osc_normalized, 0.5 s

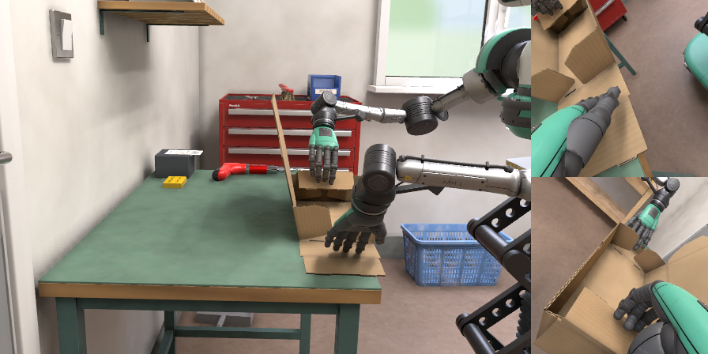R 526 -121 854, 3 11 -99, -3 99 11, 45, tips 15 14 125, 21 78 125, 4 70 119, -13 77 122, -28 80 109. L 484 334 787, -1 13 -99, -14 98 13, 28, tips 56 -104 74, 26 -140 101, 4 -154 102, -18 -145 97, -40 -122 85. Base. Camera 624 1189 1152, 5 -97 -22, -100 -5 2

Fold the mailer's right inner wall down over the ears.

[0.000, -0.002, -0.080, -0.093, 0.000, 0.000, 0.24, 0.006, 0.045, -0.005, 0.000, -0.012, -0.001, 0.001, 0.022, 0.002, 0.000, -0.030, 0.000, 0.001, -0.031, 0.000, -0.002, 0.016, -0.058, 0.000, 0.000, 0.000, 0.42, 0.000, 0.000, 0.000, -0.001, -0.005, -0.007, 0.000, 0.000, 0.000, 0.000, 0.000, 0.000, 0.000, 0.000, 0.000, 0.000, 0.000, 0.000]
